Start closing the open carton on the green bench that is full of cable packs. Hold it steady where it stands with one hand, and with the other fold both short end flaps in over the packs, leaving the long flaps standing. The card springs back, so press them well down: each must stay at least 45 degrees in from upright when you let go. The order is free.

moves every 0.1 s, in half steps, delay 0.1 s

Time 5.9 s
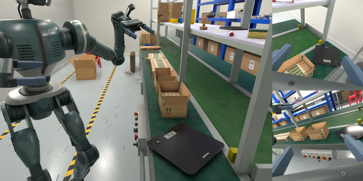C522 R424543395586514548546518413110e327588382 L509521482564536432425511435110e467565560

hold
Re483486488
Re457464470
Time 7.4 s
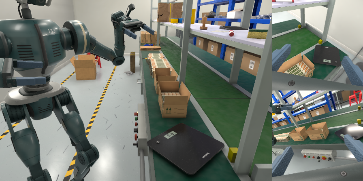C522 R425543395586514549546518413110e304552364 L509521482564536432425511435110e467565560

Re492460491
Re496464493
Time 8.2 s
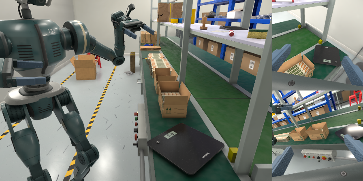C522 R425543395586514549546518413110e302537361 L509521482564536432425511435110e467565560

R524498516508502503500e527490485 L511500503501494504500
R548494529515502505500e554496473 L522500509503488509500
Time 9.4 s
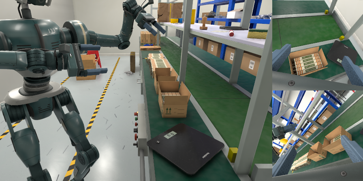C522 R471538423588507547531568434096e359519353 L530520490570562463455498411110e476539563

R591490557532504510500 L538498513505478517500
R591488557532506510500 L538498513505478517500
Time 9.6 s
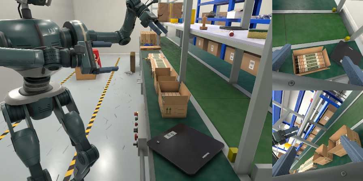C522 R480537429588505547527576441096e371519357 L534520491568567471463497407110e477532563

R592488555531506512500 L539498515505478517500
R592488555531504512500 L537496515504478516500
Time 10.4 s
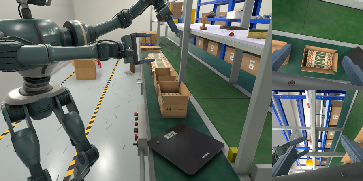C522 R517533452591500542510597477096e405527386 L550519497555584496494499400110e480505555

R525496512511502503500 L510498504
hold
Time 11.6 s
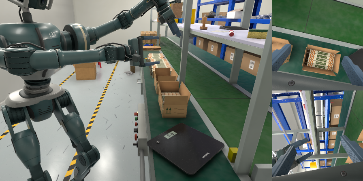C522 R523537456591500541507599486096e410533393 L552524498551586500500500400110e481507552

R500550500e500550500 L500550500e500544503
R500546500e500546500 L500546500e500542503
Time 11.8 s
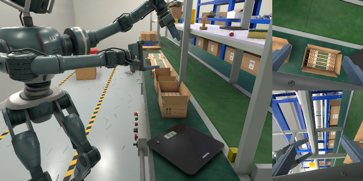C522 R523542456591500541507599486096e410538393 L552529498551586500500500400110e481512553

R500540500e500540500 L500538500e500538500
R500538500e500538500 L500538500e500538500
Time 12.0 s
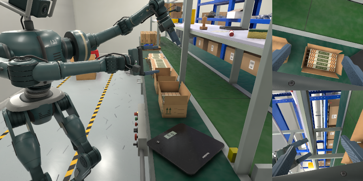C522 R523548456591500541507599486096e410543393 L552534498551586500500500400110e481517553

R500536500e500536500 L500538500e500538500
R500536500e500536500 L500536500e500538500
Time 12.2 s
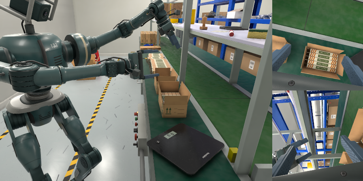C522 R523552456591500541507599486096e410547393 L552538498551586500500500400110e481521553

R500536500e500536500 L500536500e500536500
R500536500e500536500 L500536500e500536500
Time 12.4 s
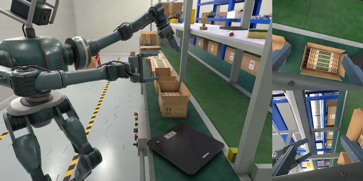C522 R523556456591500541507599486096e410551393 L552543498552586500500500400110e481525553

R500538500e500536500 L500536500e500536500
R500536500e500534500 L500534500e499536499
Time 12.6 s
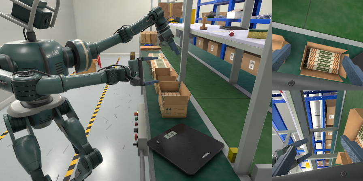C522 R523560456591500541507599486096e410555393 L552546498552586500500500400110e481529553

R500538500e500538500 L500538500e499540499
R500542500e500544500 L500542500e500544500
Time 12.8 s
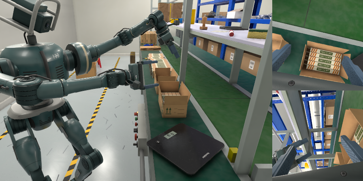C522 R523564456591500541507599486096e410559393 L552550498551586500500500400110e481533553

R500544500e500546500 L500546500e501544501
R500538500e500538500 L500540500e500538500
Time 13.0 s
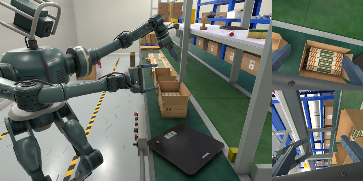C522 R523568456591500541507599486096e410564393 L552555498552586500500500400110e481537553

R500538500e500538500 L500538500e500538500
R500538500e500538500 L500536500e500538500
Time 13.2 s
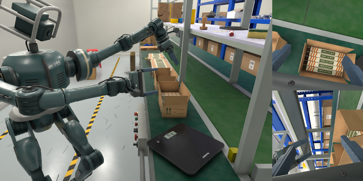C522 R523573456591500541507599486096e410568393 L552560498551586500500500400110e481542553

R500538500e500538500 L500538500e500538500
R500538500e500538500 L500538500e500538500
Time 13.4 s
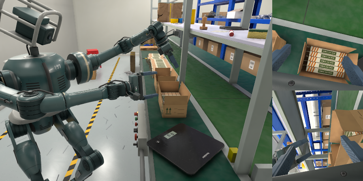C522 R523576456591500541507599486096e410572393 L552562498552586500500500400110e481546553

R500538500e500538500 L500538500e500538500
R500538500e500538500 L500538500e500538500
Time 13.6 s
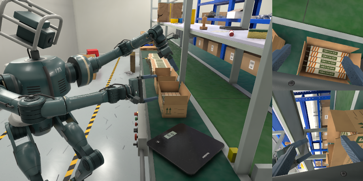C522 R523580456591500541507599486096e410576393 L552567498551586500500500400110e481550553

R500538500e500536500 L500538500e500538500
R500538500e500536500 L500536500e500538500
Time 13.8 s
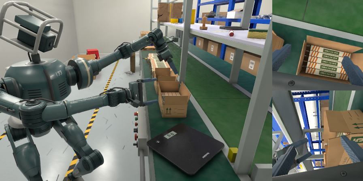C522 R523585456591500541507599486096e410581393 L552572498552586500500500400110e481554553

R500536500e500536500 L500536500e500536500
R500536500e500536500 L500536500e500536500
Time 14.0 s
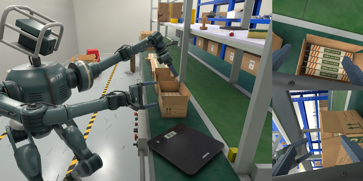C522 R523588456591500541507599486096e410584393 L552575498552586500500500400110e481558553

R500536500e500536500 L500536500e500536500
R500532500e500532500 L500532500e499534499
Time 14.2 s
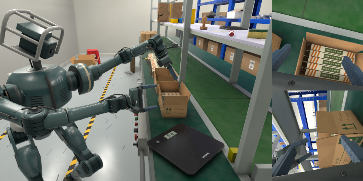C522 R523592456591500541507599486096e410588393 L552579498551586500500500400110e481562553

R500524500e500526500 L500526500e499530496
R500516500 L500516500e500522497
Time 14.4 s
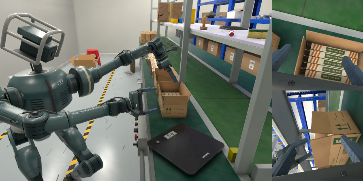C522 R523596456591500541507599486096e410592393 L552583498551586500500500400110e481566553

hold
hold
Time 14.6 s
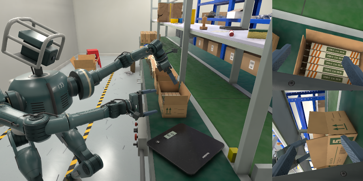C522 R523598456591500541507599486096e410594393 L552585498551586500500500400110e481568552

hold
hold
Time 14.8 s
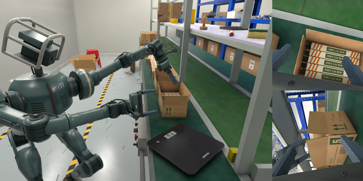C522 R523598456591500541507599486096e410594393 L552585498552586500500500400110e481568552

hold
R515508510510498504500 L500510500
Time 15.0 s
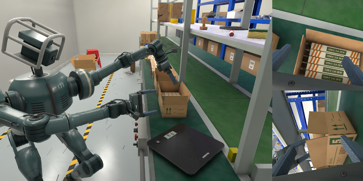C522 R523598456591500541507599486096e410594393 L552585498552586500500500400110e481568552

R529514519517498509500 L500520500
R532516519520498509500 L501524501
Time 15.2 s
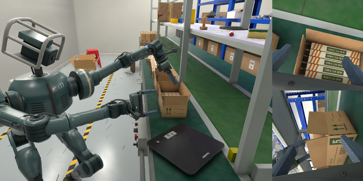C522 R524599457591500542506599489096e410595395 L552586498552586500500500400110e481569553

R530510510517500506500 L500522503
R523508506510500504500 L500522503
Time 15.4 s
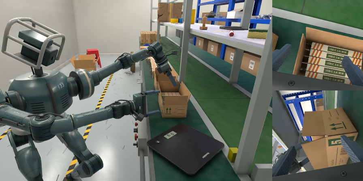C522 R528600459591500542502600496096e412598400 L552588498551586500500500400110e481570553

R514502506 L503522503
R508500503 L501514501
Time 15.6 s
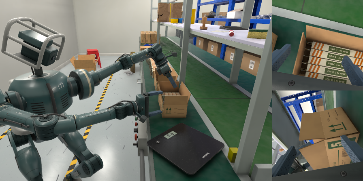C522 R531601460591500542500600500096e414599403 L552591499551586500500500400110e481572554

R507500502
hold
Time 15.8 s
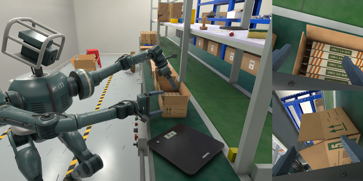C522 R532601460591500542500600500096e414599405 L552593499552586500500500400110e481573554

hold
hold
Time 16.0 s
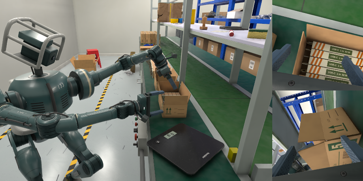C522 R532601460591500542500600500096e414599405 L552593499552586500500500400110e481573554

R500500500500500500472
hold
hold
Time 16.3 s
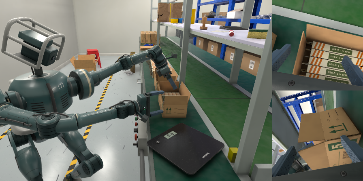C522 R532601460591500542500600500093e414599405 L552593499551586500500500400110e481573554

hold
hold
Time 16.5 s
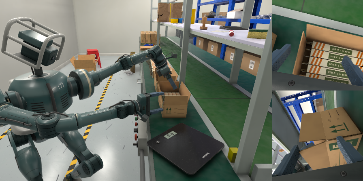C522 R532600460591499542501600500075e414599405 L552592499552586500500500400110e481573554

hold
hold
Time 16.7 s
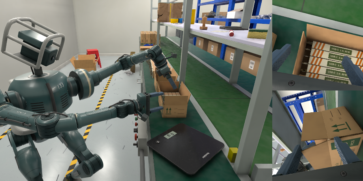C522 R532600460591499542501600500069e414599405 L552592499552586500500500400110e481573554

hold
R503514500500502500500
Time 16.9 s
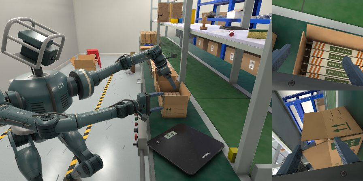C522 R532600460591498542502600501069e414599405 L552592499552586500500500400110e481573554

R503514500499502496500e501514504
R503516500496502496500e499504501
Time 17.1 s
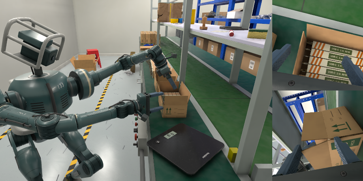C522 R532600460591497542502600501069e414601405 L552592499552586500500500400110e481573554

R503514500499502496500e501494501
R503514500499500496500e499502501
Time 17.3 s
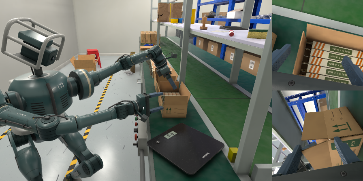C522 R531600460591495541506600500069e414602405 L552592499552586500500500400110e481573554

R503514500499500496500e500506503
R503514500499500499500e500506503
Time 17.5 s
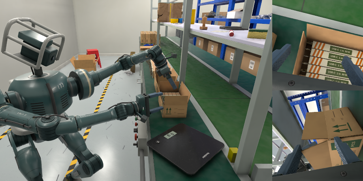C522 R531599460591492541509600501069e414602405 L552592499552586500500500400110e481573554

hold
hold
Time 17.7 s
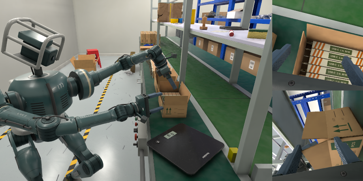C522 R531600460591489541511599501069e414603405 L552592499552586500500500400110e481573554

hold
L502510482
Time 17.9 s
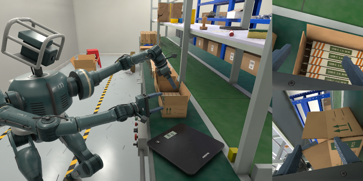C522 R531600460591489541511599501069e414603405 L552592499552586500500500400110e481573554

L502518465
L502520456
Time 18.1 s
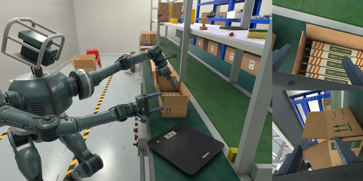C522 R531600460591489541511599501069e414603405 L552593498552586500500500400110e481572554

L502518456
L502520459
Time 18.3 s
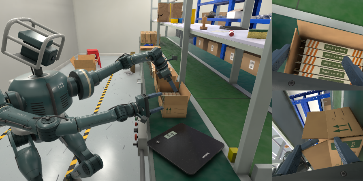C522 R531600460591489541511599501069e414603405 L552595493552586500500500400110e482570551

L502526465
L502532476
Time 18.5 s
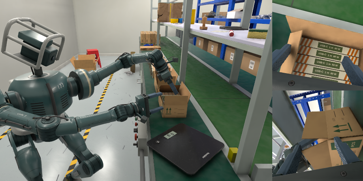C522 R531600460591489541511599501069e414603405 L552597489552586500500500400110e483568549

L502528482
R506512500 L502496487
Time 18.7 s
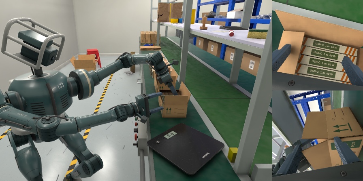C522 R531600460591489541511599501069e414603405 L552600486552586500500500400110e484567547

L502458487
L502432482503500500500
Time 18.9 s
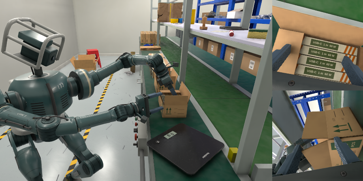C522 R531600460591489541511599501069e414603405 L552600484551586500500500400110e484566546

L503430472507500502500e501452452
L504444455510500502500e504452435
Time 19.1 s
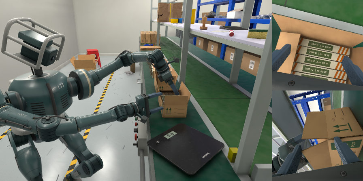C522 R531599460591490541511599501069e414603405 L552593482551586501500501400110e483562543

L504468441511500503500e506458425
L503494431510500502500
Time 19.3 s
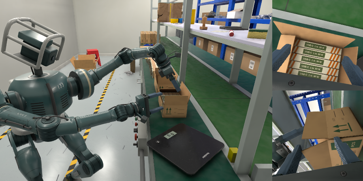C522 R531599460591490541511599501069e414603405 L553586478551586504500504400110e484557537

L503516436508500500500
L504532460508500500500
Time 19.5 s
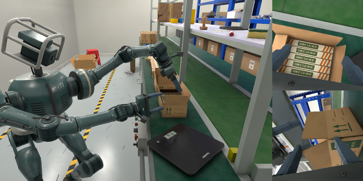C522 R531599460591490541511599501069e414602405 L553585471550586507500508400110e485553528

L504538493508500500500
L502532528506500500500
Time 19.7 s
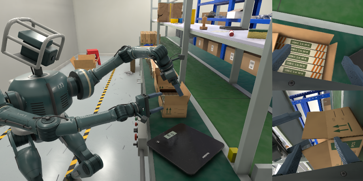C522 R531600460591490541511599501069e414602405 L553588466550586510500512401110e485552523

L501520550506500500500
L500514555
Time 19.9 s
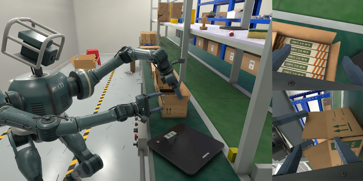C522 R531600460591490541511599501069e414602405 L553591468550586512500514401110e486553525

L501514547504500501500
R506512497 L501518541
